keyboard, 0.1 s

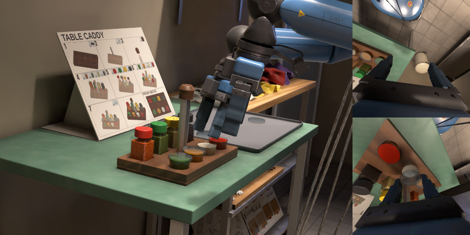R 99 337 1345, -29 94 -18, 52 0 -85, 53. L 127 248 1061, -17 98 3, -20 0 -98, 94. Base. Camera 422, 2 23 97, 100 -8 0

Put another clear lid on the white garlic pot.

R> f4 x3
